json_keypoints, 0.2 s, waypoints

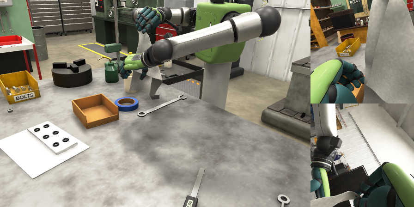R 521 229 1248, 77 38 -52, 8 75 66, 0, tips 15 37 126, 21 53 126, 3 49 127, -12 47 122, -27 49 109. L 569 271 1085, -9 -52 -85, -76 59 -28, 40, tips 15 -19 124, 21 -74 125, 4 -74 125, -13 -75 122, -27 -77 109. Camera 799 1168 1398, -30 -85 -43, -94 33 1
{"right": {"points": [428.4, 183.6, 1309.6, 519.8, 221.3, 1240.9, 521.4, 236.3, 1254.1], "thumb": [15.2, 37.4, 125.8], "index": [21.2, 52.5, 126.2], "middle": [2.9, 48.8, 126.6], "ring": [-12.5, 47.2, 122.0], "little": [-27.2, 48.8, 109.2]}, "left": {"points": [580.2, 333.3, 1186.6, 546.3, 288.7, 1076.3, 591.6, 253.3, 1092.9], "thumb": [14.7, -19.4, 124.2], "index": [21.3, -74.3, 125.2], "middle": [4.1, -74.3, 124.8], "ring": [-12.6, -74.6, 121.9], "little": [-27.2, -77.0, 109.3]}}

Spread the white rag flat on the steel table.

{"right": {"points": [428.3, 183.6, 1309.7, 519.7, 221.4, 1240.9, 521.3, 236.3, 1254.2], "thumb": [16.1, 54.9, 119.9], "index": [20.4, 44.1, 123.1], "middle": [3.8, 44.1, 124.5], "ring": [-12.5, 47.5, 122.0], "little": [-27.1, 49.6, 109.2]}, "left": {"points": [581.1, 332.8, 1186.9, 546.1, 288.7, 1076.8, 591.4, 253.0, 1092.9], "thumb": [14.9, -19.2, 124.0], "index": [21.3, -74.0, 125.2], "middle": [4.0, -74.4, 124.6], "ring": [-12.6, -75.0, 121.9], "little": [-27.1, -76.9, 109.3]}}
